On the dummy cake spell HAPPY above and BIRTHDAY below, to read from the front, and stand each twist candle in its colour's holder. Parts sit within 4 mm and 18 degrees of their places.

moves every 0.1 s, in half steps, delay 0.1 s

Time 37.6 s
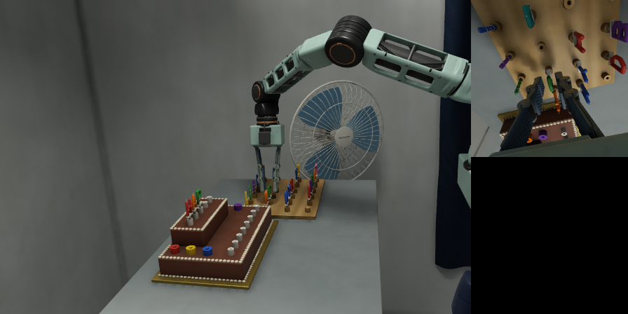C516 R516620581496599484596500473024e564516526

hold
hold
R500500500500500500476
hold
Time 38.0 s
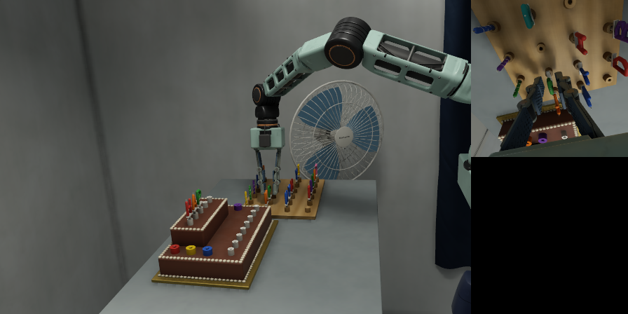C516 R516621581495599484596500473024e564517526

hold
hold
hold
hold
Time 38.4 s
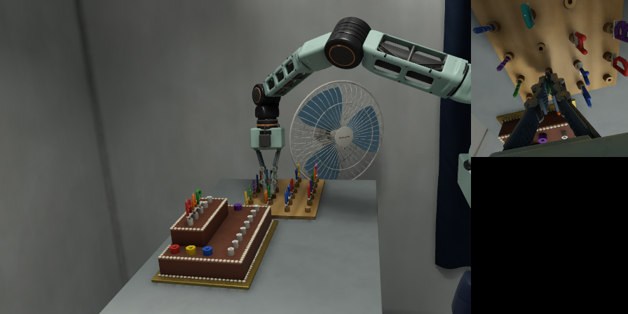C516 R516621581495599484596500473006e564517526

R500496500
R500480500
R500458498
R488434486
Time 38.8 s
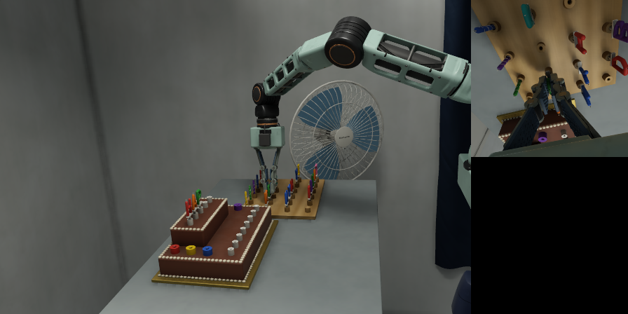C516 R516620581495599484596500473006e564516526

R473422468
R453430447
R441448432e492494459
R433466423
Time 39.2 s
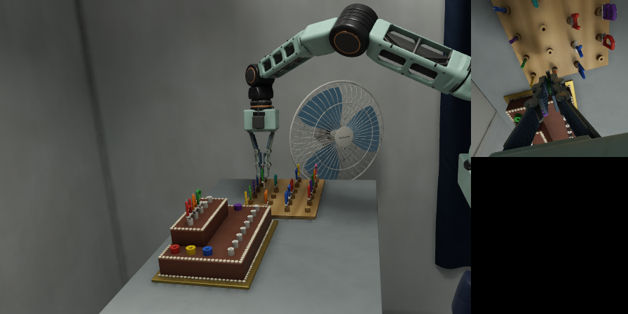C516 R508603573495599484596500473006e565510518

R430474418
R431476420
R429476422498500502500
R429478420
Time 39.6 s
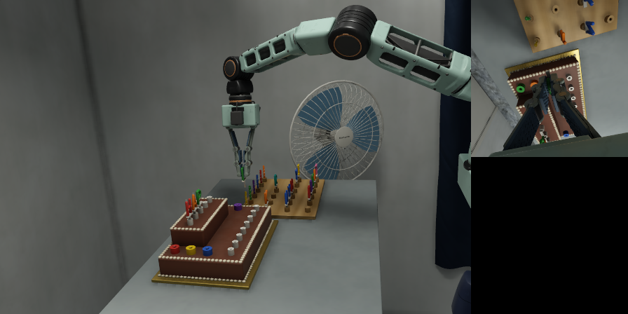C516 R495598558496599484596500473006e563511513

R431478420
R436478425500500502500
R439480431
R449490443
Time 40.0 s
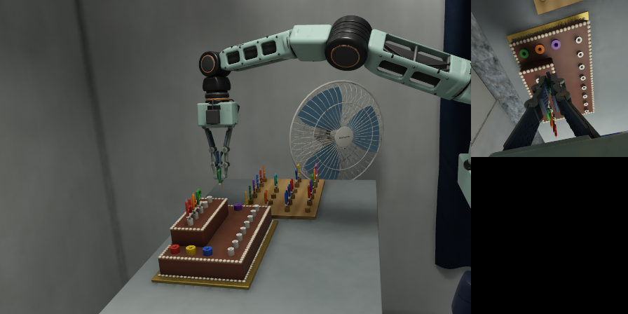C516 R480593541495599484596500473006e560517509

R461500456498502502500
R476512473
R490518487
R496514499
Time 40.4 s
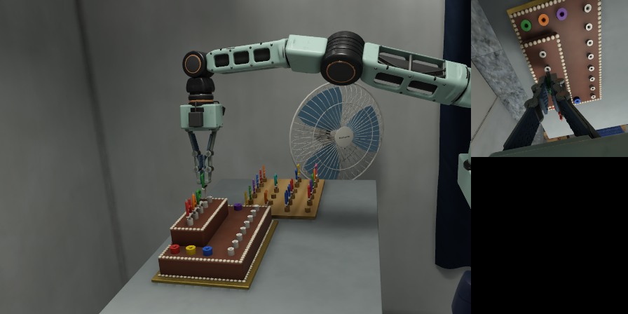C516 R471593531494599484596501472006e557525509

hold
hold
hold
R500502500
R500506500
